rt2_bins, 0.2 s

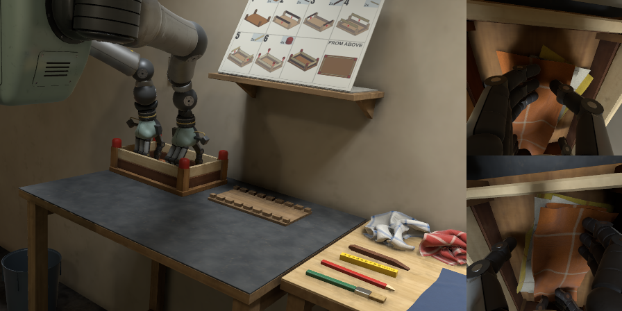R 678 -47 48, 13 -4 -99, -98 16 -13, 91, tips 0 -50 145, 23 60 145, 0 59 145, -23 60 145. L 699 111 48, 21 -3 -98, 96 -16 21, 14, tips 0 17 145, 23 -15 147, 0 -15 147, -23 -15 146. Base. Camera -617 -862 480, 87 44 -24, 47 -88 9

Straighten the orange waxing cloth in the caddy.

0 129 128 129 127 130 128 81 128 128 128 128 124 128 128 125 128 128 124 129 128 128 128 128 128 128 227 128 128 128 128 128 128 128 128 128 128 128 128 128 128 128
